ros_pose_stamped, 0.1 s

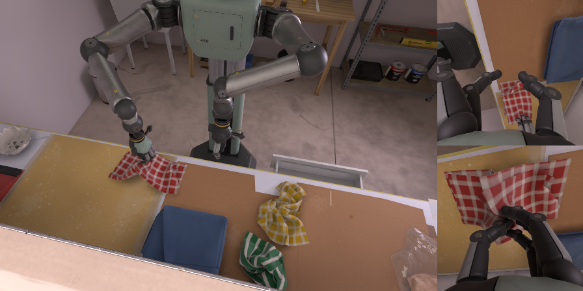R 549 -237 976, 0 0 -100, 6 100 0, 0, tips 0 -4 143, 23 -6 142, 0 13 147, -23 -7 142. L 502 93 1061, 17 0 -99, 97 -17 17, 28, tips 0 24 145, 23 -101 130, 0 -22 147, -23 -102 129. Base. Camera 1156 227 1979, -59 -13 -79, -22 98 1
right_pose: {position: {x: 0.5494, y: -0.2369, z: 0.9761}, orientation: {x: 0.030, y: 1.000, z: -0.001, w: 0.002}}
right_gripper: {position: 0.0000}
right_thumb: {thumb_x: 0.0000, thumb_y: -0.0042, thumb_z: 0.1430}
right_index: {index_x: 0.0230, index_y: -0.0058, index_z: 0.1417}
right_middle: {middle_x: 0.0000, middle_y: 0.0133, middle_z: 0.1467}
right_ring: {ring_x: -0.0230, ring_y: -0.0067, ring_z: 0.1418}
left_pose: {position: {x: 0.5022, y: 0.0935, z: 1.0615}, orientation: {x: 0.762, y: 0.642, z: 0.066, w: 0.056}}
left_gripper: {position: 0.0282}
left_thumb: {thumb_x: 0.0000, thumb_y: 0.0235, thumb_z: 0.1449}
left_index: {index_x: 0.0230, index_y: -0.1014, index_z: 0.1304}
left_middle: {middle_x: 0.0000, middle_y: -0.0223, middle_z: 0.1466}
left_ring: {ring_x: -0.0230, ring_y: -0.1024, ring_z: 0.1290}
base: {forward: 0.0000, left: 0.0000, turn_left: 0.000}

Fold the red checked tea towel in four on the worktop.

right_pose: {position: {x: 0.5493, y: -0.2382, z: 1.0036}, orientation: {x: 0.027, y: 1.000, z: -0.001, w: 0.007}}
right_thumb: {thumb_x: 0.0000, thumb_y: 0.0137, thumb_z: 0.1317}
right_index: {index_x: 0.0230, index_y: -0.0084, index_z: 0.1408}
right_middle: {middle_x: 0.0000, middle_y: -0.0028, middle_z: 0.1406}
right_ring: {ring_x: -0.0230, ring_y: -0.0075, ring_z: 0.1408}
left_pose: {position: {x: 0.5019, y: 0.0937, z: 1.0612}, orientation: {x: 0.762, y: 0.642, z: 0.066, w: 0.056}}
left_thumb: {thumb_x: 0.0000, thumb_y: 0.0243, thumb_z: 0.1453}
left_index: {index_x: 0.0230, index_y: -0.1024, index_z: 0.1296}
left_middle: {middle_x: 0.0000, middle_y: -0.0225, middle_z: 0.1471}
left_ring: {ring_x: -0.0230, ring_y: -0.1019, ring_z: 0.1297}
base: {forward: -0.0002, left: 0.0000, turn_left: -0.001}
